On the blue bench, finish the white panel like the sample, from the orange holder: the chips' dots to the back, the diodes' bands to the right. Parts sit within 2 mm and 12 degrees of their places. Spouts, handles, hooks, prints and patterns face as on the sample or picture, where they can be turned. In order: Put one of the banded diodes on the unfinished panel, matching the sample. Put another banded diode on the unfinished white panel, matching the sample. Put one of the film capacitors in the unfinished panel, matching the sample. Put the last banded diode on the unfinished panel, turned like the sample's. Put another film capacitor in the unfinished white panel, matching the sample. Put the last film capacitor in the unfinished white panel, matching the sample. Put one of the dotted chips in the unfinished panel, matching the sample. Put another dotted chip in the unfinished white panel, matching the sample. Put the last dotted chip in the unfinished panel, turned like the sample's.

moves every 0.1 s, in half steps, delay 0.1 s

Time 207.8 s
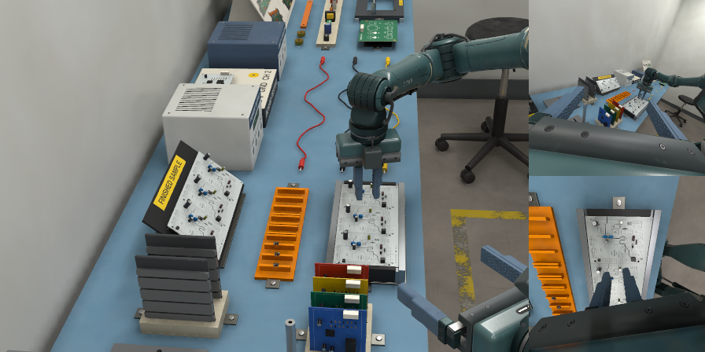C532 R533701545500600500597500523022e581659603 L544637417451507587587501549110e616691388

R409500466500422500500
R407502464500420500500
R409504463500420500500
R409508463500420503500
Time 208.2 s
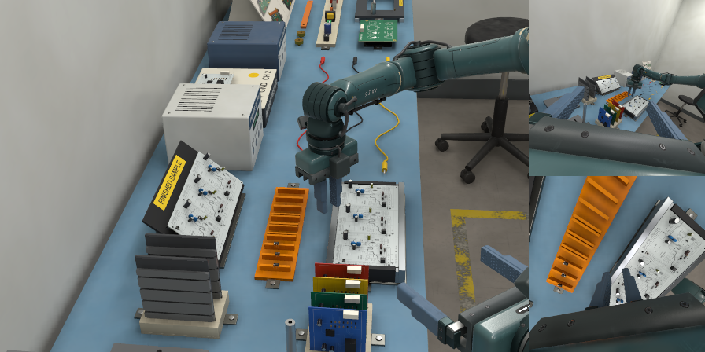C532 R514701538501600501570498571022e567656590 L544637417451507587587501549110e616691388

R407516464500422503500
R413526467500428503500
R423534469500436503500
R448534480500454503500
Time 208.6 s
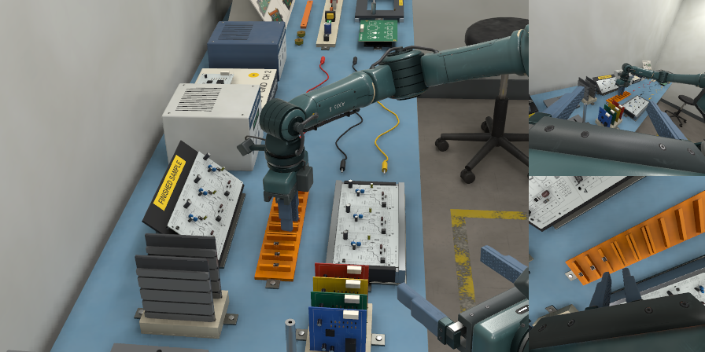C532 R497705531500600502525498597022e557653575 L544637417451507587587501549110e616691388

R472530490500474503500
R490520498
R497512500
hold
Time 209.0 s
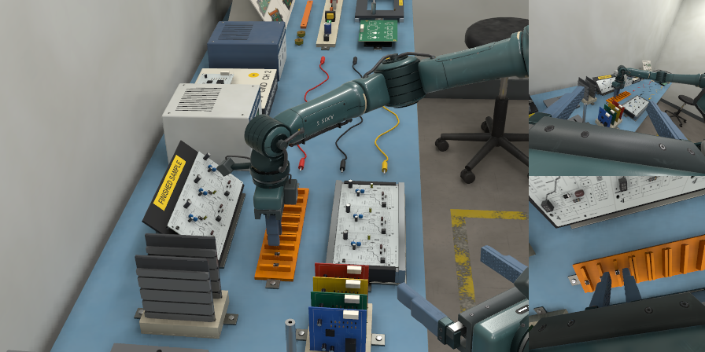C532 R493709529499600503514498599022e556653570 L544637417451507587587501549110e616691388

hold
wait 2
R498504501
R496508501
R494510502
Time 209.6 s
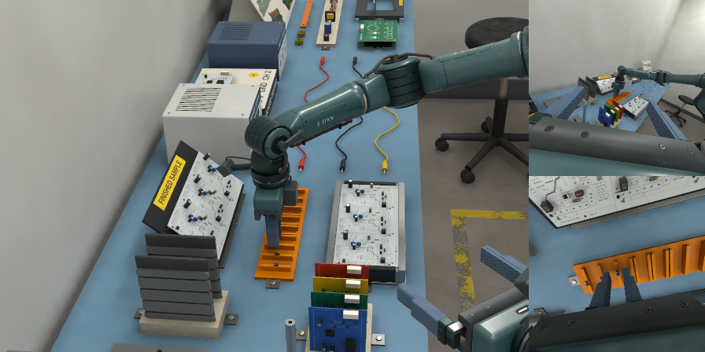C532 R493710529499600503514498599022e556654570 L544637417451507587587501549110e616691388

R494508502497500500500
R496504501
R498502501
hold
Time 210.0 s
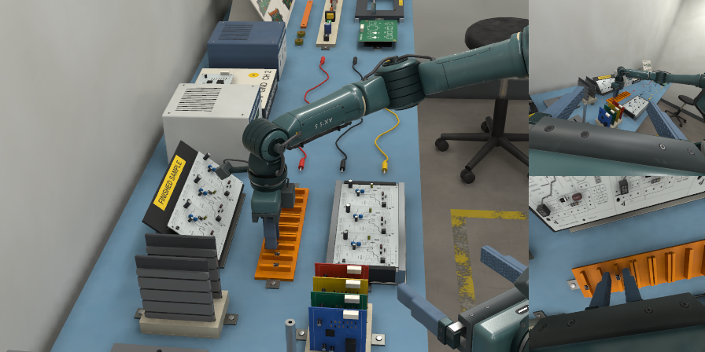C532 R492711530499600501514499599022e556654570 L544637417451507587587501549110e616691388

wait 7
R500502500
hold
hold
hold
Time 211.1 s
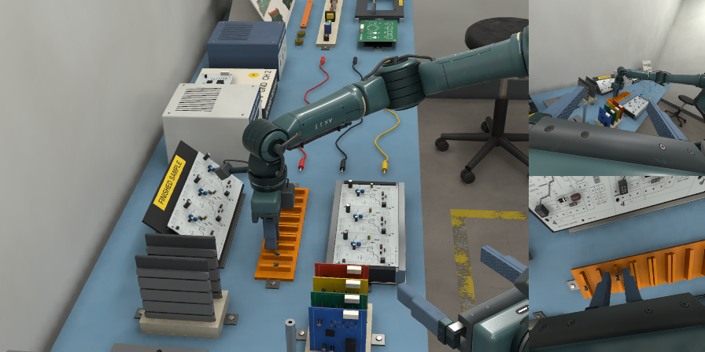C532 R492711530499600501514499599022e556654570 L544637417451507587587501549110e616691388

R500500500500500500496
hold
R500500500500500500496
hold
R500500500500500500496
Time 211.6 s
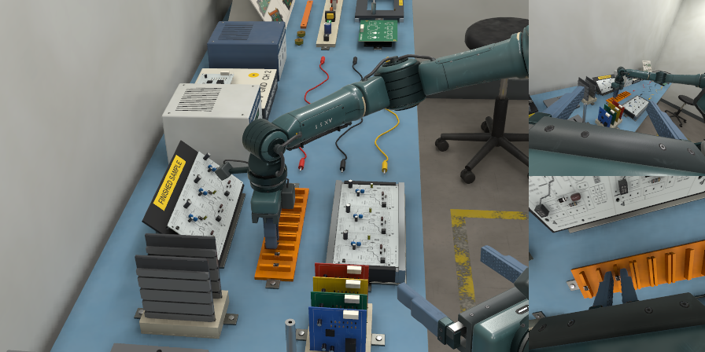C532 R492711530499600501514499599014e556654570 L544637417451507587587501549110e616691388

hold
R500500500500500500497
hold
hold
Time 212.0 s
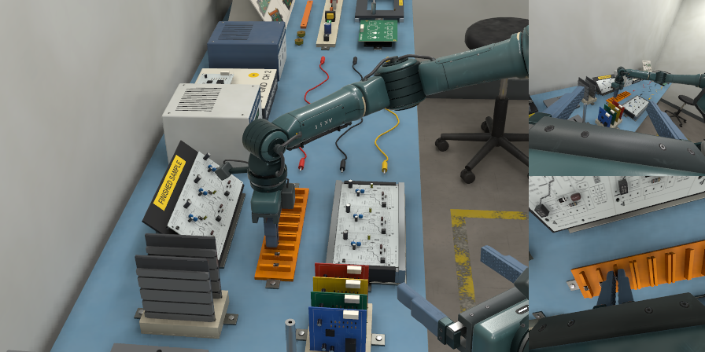C532 R492711530499600501514499599006e556654570 L544637417451507587587501549110e616691388

hold
R500500500500500500497
hold
hold
R500502500500500500506
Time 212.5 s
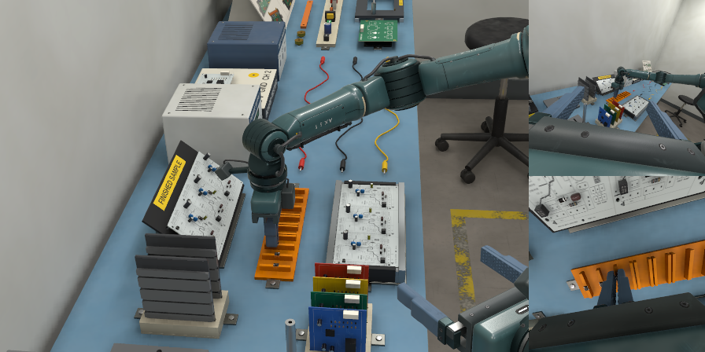C532 R492711530499600501514499599006e556654570 L544637417451507587587501549110e616691388

R500504500
R500506500
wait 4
R500502500500500500490
R500496500
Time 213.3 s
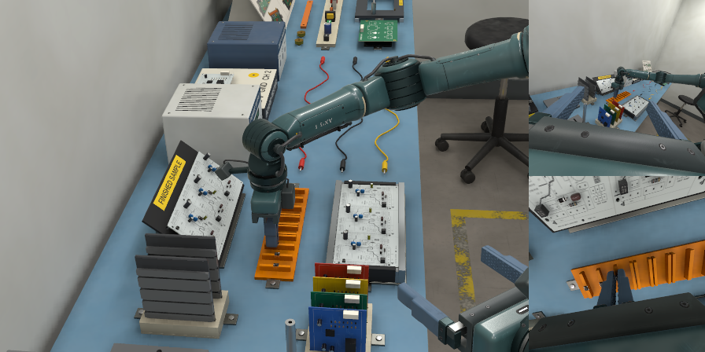C532 R492711530499600501514499599006e556654570 L544637417451507587587501549110e616691388

R504480502
R512464505
R536454514
R561454524
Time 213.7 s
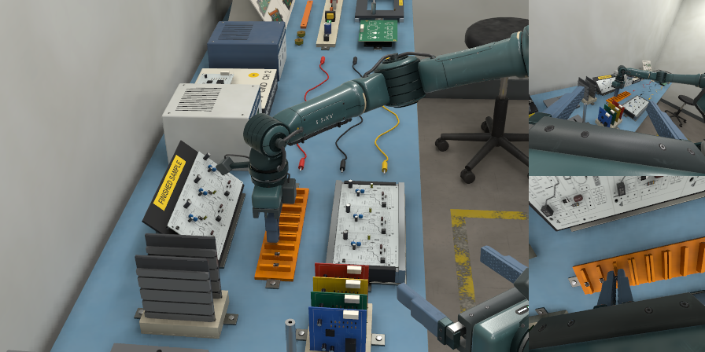C532 R494706530499600501514499599006e557652575 L544637417451507587587501549110e616691388

R581462532
R593474536502500499500
R598488536
R598496536
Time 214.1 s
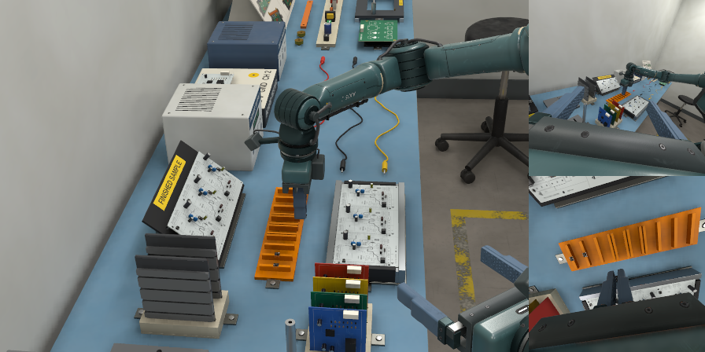C532 R511700537498600502514499599006e566653591 L544637417451507587587501549110e616691388

R598500536
R593502533
R575508528
R551516519
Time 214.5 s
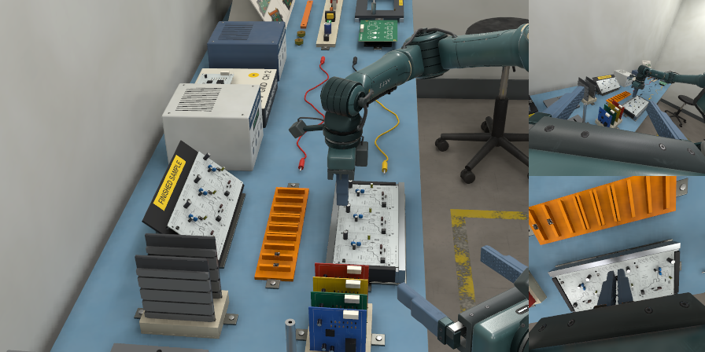C532 R528700543498600501514499599006e576653602 L544637417451507587587501549110e616691388

R528522510
R510522502
R503518500
R500510500
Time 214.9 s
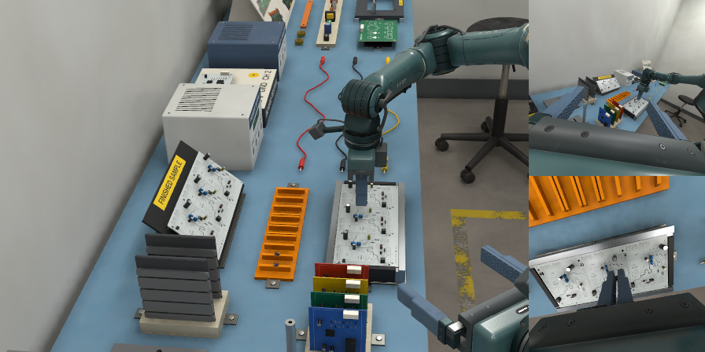C532 R535704546499600501514499599006e581655606 L544637417451507587587501549110e616691388

R498504501
hold
hold
hold
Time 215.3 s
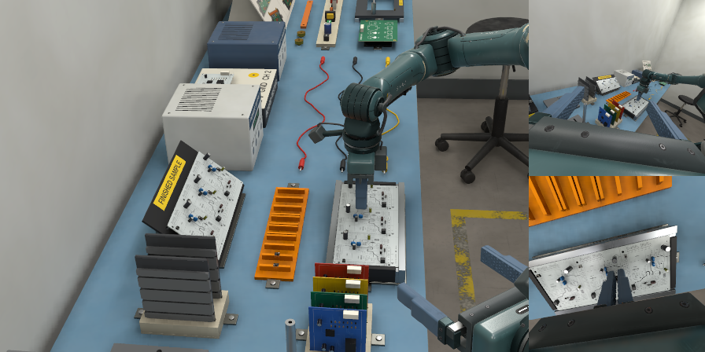C532 R535705546499600501514499599006e581655606 L544637417451507587587501549110e616691388

R503506497499500496500
R506512498498498491500
R504512499498498491500
R503510500500500494500
R502508499
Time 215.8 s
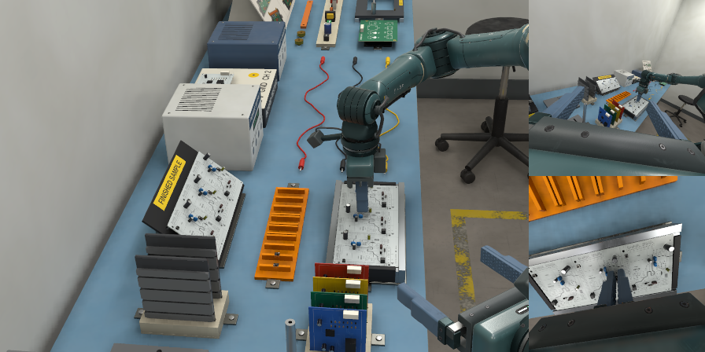C532 R535707546504600500514499599006e581656605 L544637417451507587587501549110e616691388

R500506497
R499504498
R499502498
R499502498
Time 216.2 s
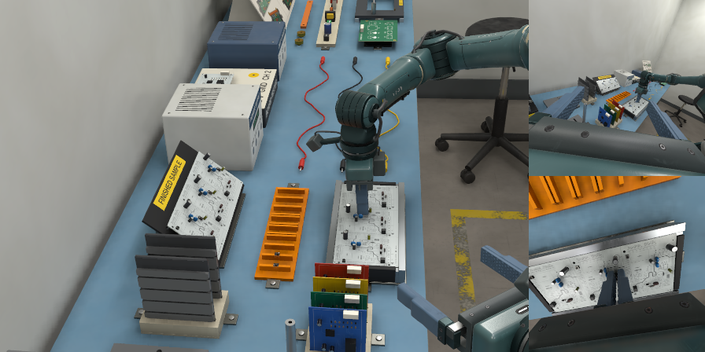C532 R535708546505600501514499599006e580656604 L544637417451507587587501549110e616691388

R497502500
R498502501500500503500
R498502501500500506500
hold
